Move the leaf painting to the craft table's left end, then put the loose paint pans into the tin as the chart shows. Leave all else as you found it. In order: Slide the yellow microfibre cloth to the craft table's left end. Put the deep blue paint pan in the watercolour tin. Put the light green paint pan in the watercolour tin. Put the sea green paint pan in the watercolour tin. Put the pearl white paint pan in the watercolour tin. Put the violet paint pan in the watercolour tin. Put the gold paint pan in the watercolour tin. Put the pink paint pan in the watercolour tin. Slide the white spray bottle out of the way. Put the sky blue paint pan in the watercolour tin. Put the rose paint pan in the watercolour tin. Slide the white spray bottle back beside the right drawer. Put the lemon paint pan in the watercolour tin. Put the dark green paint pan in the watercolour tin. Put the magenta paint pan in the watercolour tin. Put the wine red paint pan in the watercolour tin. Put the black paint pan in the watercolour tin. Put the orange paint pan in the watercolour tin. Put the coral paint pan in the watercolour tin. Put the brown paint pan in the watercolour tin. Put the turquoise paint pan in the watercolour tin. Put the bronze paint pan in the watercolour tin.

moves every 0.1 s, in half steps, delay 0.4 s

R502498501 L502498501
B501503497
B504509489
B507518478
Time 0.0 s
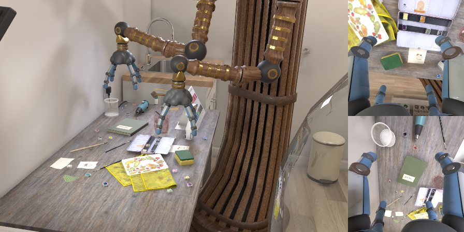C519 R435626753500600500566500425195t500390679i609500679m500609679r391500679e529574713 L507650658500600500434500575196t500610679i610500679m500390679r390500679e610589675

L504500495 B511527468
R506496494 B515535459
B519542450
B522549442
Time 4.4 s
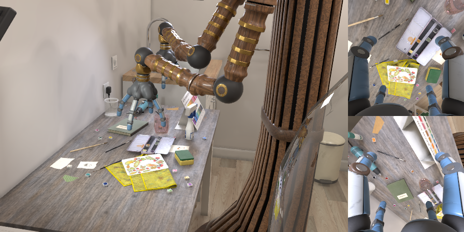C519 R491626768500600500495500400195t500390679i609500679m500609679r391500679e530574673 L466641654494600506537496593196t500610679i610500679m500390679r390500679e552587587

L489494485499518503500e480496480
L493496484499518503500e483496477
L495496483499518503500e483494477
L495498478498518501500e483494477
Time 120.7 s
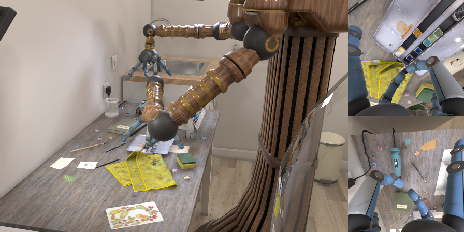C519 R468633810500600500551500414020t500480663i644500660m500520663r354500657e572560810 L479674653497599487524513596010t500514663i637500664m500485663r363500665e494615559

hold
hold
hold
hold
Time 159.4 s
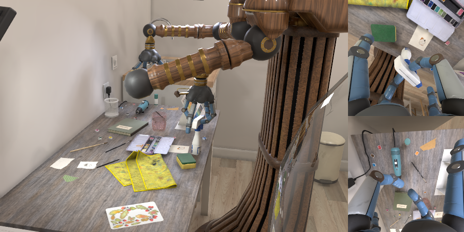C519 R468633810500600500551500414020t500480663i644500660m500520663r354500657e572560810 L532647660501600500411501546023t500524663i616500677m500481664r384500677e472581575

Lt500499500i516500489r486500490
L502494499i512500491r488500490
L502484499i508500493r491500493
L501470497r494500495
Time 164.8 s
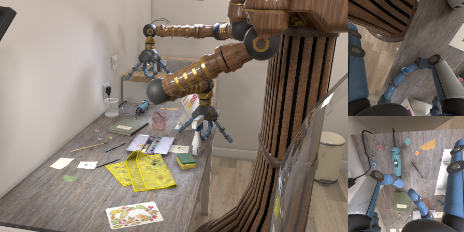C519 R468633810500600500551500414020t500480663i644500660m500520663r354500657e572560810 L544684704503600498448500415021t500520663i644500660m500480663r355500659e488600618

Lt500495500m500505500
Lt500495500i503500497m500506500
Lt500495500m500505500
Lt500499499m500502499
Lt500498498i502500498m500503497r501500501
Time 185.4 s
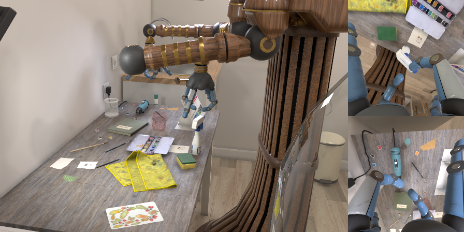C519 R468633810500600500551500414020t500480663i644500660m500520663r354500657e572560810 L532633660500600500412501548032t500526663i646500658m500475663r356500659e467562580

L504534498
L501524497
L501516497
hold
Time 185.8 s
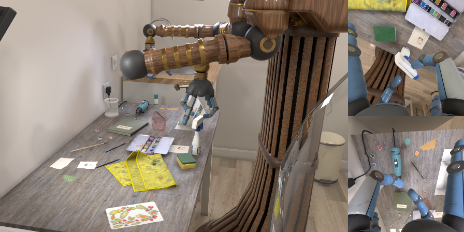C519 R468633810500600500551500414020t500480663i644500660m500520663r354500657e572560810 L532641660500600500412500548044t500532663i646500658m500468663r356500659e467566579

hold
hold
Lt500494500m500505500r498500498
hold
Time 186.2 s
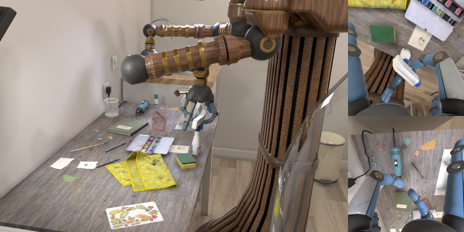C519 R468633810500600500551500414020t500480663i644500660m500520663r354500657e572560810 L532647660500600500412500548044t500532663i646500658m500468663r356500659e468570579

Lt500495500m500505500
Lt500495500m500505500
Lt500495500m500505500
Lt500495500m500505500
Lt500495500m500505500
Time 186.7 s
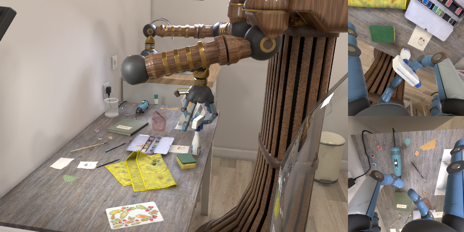C519 R468633810500600500551500414020t500480663i644500660m500520663r354500657e572560810 L532648660500600500412500548037t500527663i646500658m500471663r356500660e468570579

Lt500495500m500505500
Lt500499500m500501500
Lt500499498i498500501m500504497r498500498
Lt500497497i494500505m500507495r502500501
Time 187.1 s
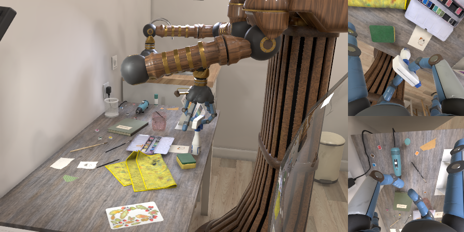C519 R468633810500600500551500414020t500480663i644500660m500520663r354500657e572560810 L532647660500600500412500548025t500521663i646500658m500477663r356500660e468570579

Lt500495496i492500506m500508494r506500505
Li492500506r508500506
Lt500494496i492500506r506500505
Lt500495497i492500505r504500503
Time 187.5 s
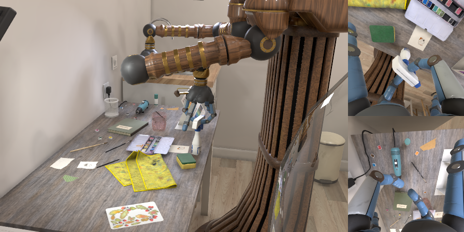C519 R468633810500600500551500414020t500480663i644500660m500520663r354500657e572560810 L532647660500600500412500548021t500519663i644500659m500479663r357500660e468570579

Li492500505r502500501
Li492500505
L501494497i492500505r501500501
L501486497i492500504r504500502
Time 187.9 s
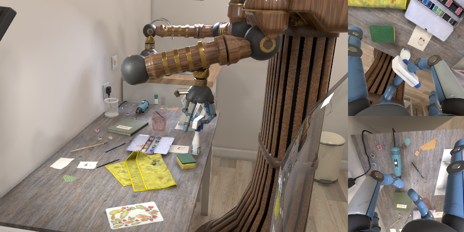C519 R468633810500600500551500414020t500480663i644500660m500520663r354500657e572560810 L532648660500600500412500548019t500518662i635500666m500480662r368500669e468570579

L503482501i492500504
L502486505i493500504
L500490511r505500502
L498494521i496500502r505500503
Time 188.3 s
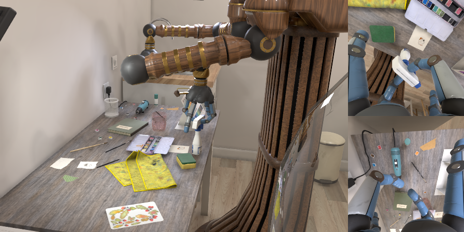C519 R468633810500600500551500414020t500480663i644500660m500520663r354500657e572560810 L532647660500600500412500548020t500519663i625500672m500480662r370500670e468570579

L496498530r506500503
L495498537
L495498544
L495498548r503500501e501494543
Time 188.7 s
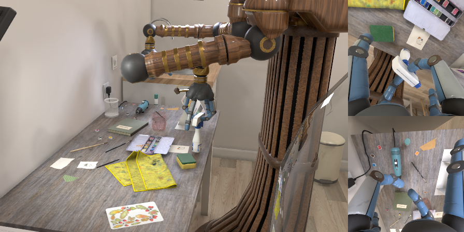C519 R468633810500600500551500414020t500480663i644500660m500520663r354500657e572560810 L532645663500600500412500548020t500519663i617500676m500480662r377500674e468569580

L494498555
L493496558
L492496560
L492498560
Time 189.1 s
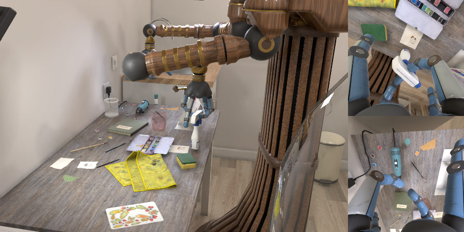C519 R468633810500600500551500414020t500480663i644500660m500520663r354500657e572560810 L530645672500600500412500548020t500519663i615500677m500480662r382500676e468569588

L493498558
L494496555
L494496551e509494540
L496496545e509496535
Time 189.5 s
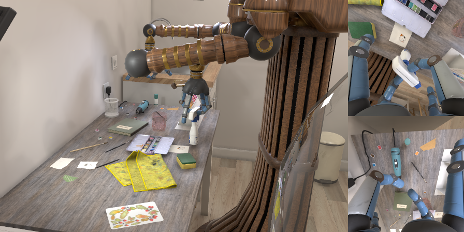C519 R468633810500600500551500414020t500480663i644500660m500520663r354500657e572560810 L528645685500600499412500548020t500519663i615500677m499480662r384500677e470568599

L497496538e509500531
L498498531e507498525
L497498523e504494520
L498496514
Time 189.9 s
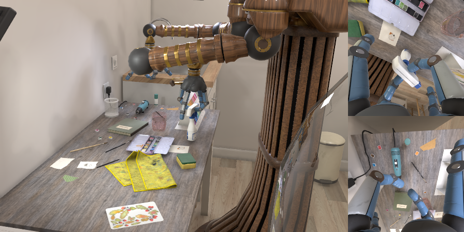C519 R468633810500600500551500414020t500480663i644500660m500520663r354500657e572560810 L527645698500600499412500548020t500519663i615500677m499480662r384500677e472568609

L501498506
L503504501
L501508497
L501508497
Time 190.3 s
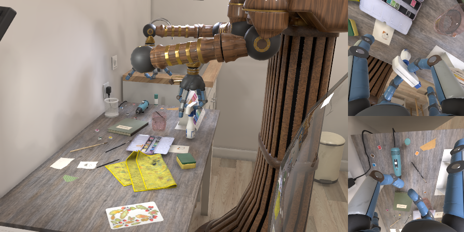C519 R468633810500600500551500414020t500480663i644500660m500520663r354500657e572560810 L526645705500600500412500548020t500519663i615500677m499480662r384500677e474567615

L501504497
L503502497
hold
L502500499t500494496m501507496r501500500
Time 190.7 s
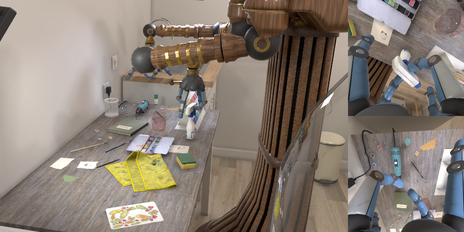C519 R468633810500600500551500414020t500480663i644500660m500520663r354500657e572560810 L525647705500600500412500548020t500519663i615500677m499480662r384500677e474568615

L502498499
hold
hold
L501498497t500497498m500504498
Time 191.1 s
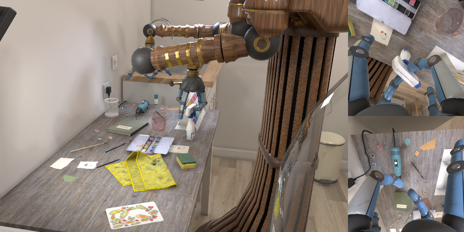C519 R468633810500600500551500414020t500480663i644500660m500520663r354500657e572560810 L526648705500600500412500548020t500519663i615500677m499480662r384500677e474568615

Lt500501500m500501500
Lm500499500
Lt500502500m500498500
Lt500502499m500498499
Lt500503499m500497499
Lt500509500i513500494m500492500r487500494
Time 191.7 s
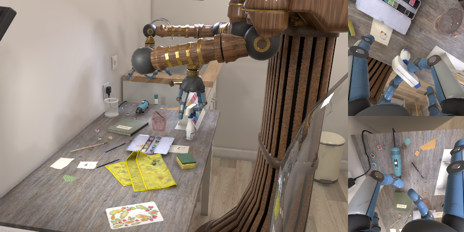C519 R468633810500600500551500414020t500480663i644500660m500520663r354500657e572560810 L526647705500600500412500548021t500520663i615500677m500479663r385500677e474569615

Li517500491r479500489
Li517500490m500496500r480500488
Li516500489m500499500r485500489
L502492499i514500490r489500491
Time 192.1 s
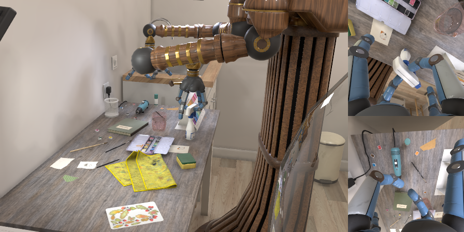C519 R468633810500600500551500414020t500480663i644500660m500520663r354500657e572560810 L526648705500600500412500548027t500523662i615500677m500476662r385500677e474569615

L502482499i510500492r492500493
L503468497i505500495r495500496
L503456497r497500498
L502450499i505500496
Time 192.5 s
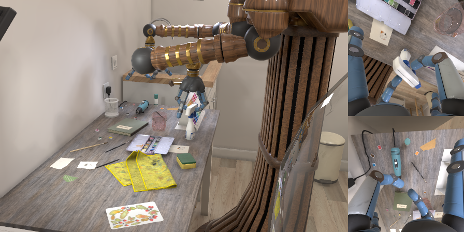C519 R468633810500600500551500414020t500480663i644500660m500520663r354500657e572560810 L526647705500600500412500548040t500530663i638500664m500471663r361500663e474569615

L502452499i505500496
L503464497
Li503500497
L501496497
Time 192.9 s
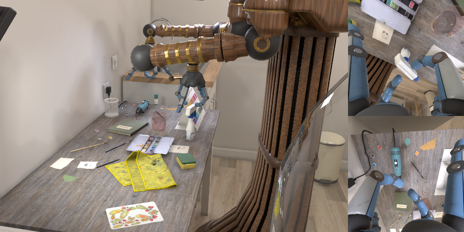C519 R468633810500600500551500414020t500480663i644500660m500520663r354500657e572560810 L526640705500600500412499548040t500530663i641500662m500471663r354500657e473566615

hold
hold
L472498497500496500500t500495500m500505500e494492487
L438498494500490500500e489492470
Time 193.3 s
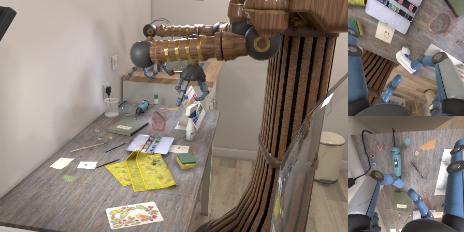C519 R468633810500600500551500414020t500480663i644500660m500520663r354500657e572560810 L526634705500600500412500548040t500530663i645500658m500471663r354500658e473562616

L411498491502486499500t500495500m500505500e486498454
L395500490502484499500t500495500m500505500e486496454
L386498489502480499500t500498500m500502500e488498453
L384498490500476500500t500498499i498500502m500503498r501500501e491498460
L383498488501474502500t500498500i500500501m500502500r500500499e493494470
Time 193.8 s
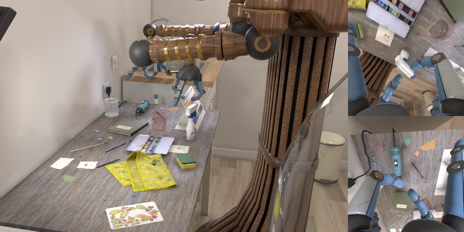C519 R468633810500600500551500414020t500480663i644500660m500520663r354500657e572559810 L519634705500600500410500544033t500526663i646500657m500474663r354500658e472561612

L383500488501472502500t500499499m500502499r501500500e495498474
L384498490503470501500t500497498i497500502m500504498r502500502e496500482
L384498490503470501500t500499501i500500499m500501501r497500497e498500490
L384498490502470504500t500499500i501500499m500501500e499498498
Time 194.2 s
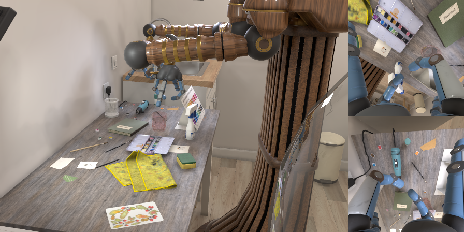C519 R468632810500600500551500414020t500480663i644500660m500520663r354500657e572559810 L494634703501600500405501530025t500522663i646500658m500478662r354500658e469560602

L383498488502468504500t500498499i502500499m500504498r499500499e500496500
L383500488502468504500t500501501i505500496m500499501r495500496e500496511
L384508490502470504500t500501501i505500496e503498521
L391524491502472504500r495500496e506508528
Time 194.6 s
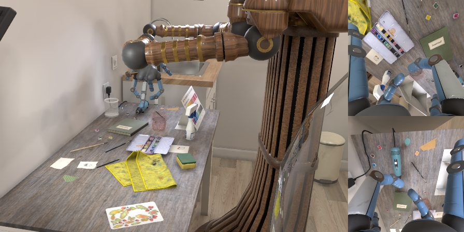C519 R468633810500600500551500414020t500480663i644500660m500520663r354500657e572560810 L467634702502600501400501509019t500520662i641500662m500481661r359500662e468560596

L403546493502472504500r496500496e510522537
L432578495502474504500r498500498e514542537
L463602496502476504500i502500498e517550530
L486610498502478504500e519558529
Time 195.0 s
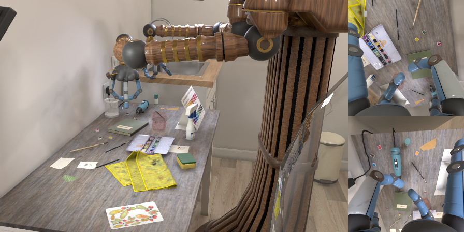C519 R468633810500600500551500414020t500480663i644500660m500520663r354500657e573560810 L444635700501600502401501487018t500519662i644500660m500482662r358500661e468559597

L497604499502482504500e520554526
L504590500502488504500
L504568498502492504500
L504536500
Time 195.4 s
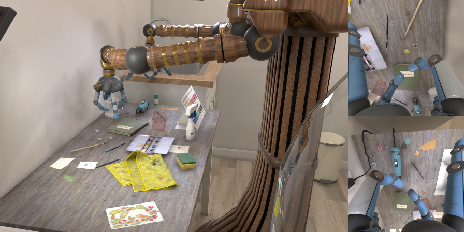C519 R468633810500600500551500414020t500480663i644500660m500520663r354500657e573560810 L425651699501600502406501465021t500520663i644500659m500480663r354500657e470567604

L504510500502498504500i503500497
hold
hold
hold
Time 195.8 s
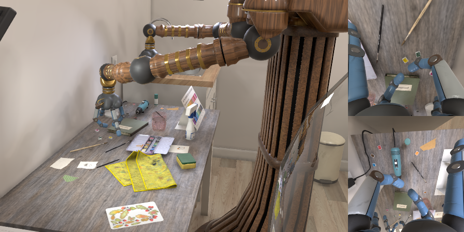C519 R468633810500600500551500414020t500480663i644500660m500520663r354500657e573560810 L424671699500600503410501455021t500520663i644500660m500480663r354500657e474577607

hold
hold
hold
hold
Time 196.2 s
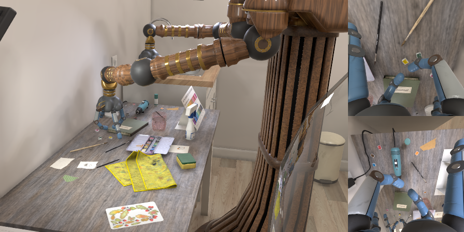C519 R468633810500600500551500414020t500480663i644500660m500520663r354500657e573560810 L424673699498600503411500455021t500520663i644500660m500480663r354500657e474578607

L503496497
hold
L502496499
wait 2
L503516497500496500500
L503534497500490500500
L503542497500490500500
